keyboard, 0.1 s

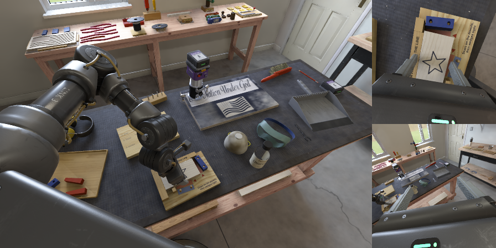R 508 168 -94, 14 29 95, 99 -7 -13, 110. L -23 622 287, 28 93 22, 43 8 -90, 79. Base. Head 20 50. Camera 669, 0 77 64, 100 0 0

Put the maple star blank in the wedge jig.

L> z7
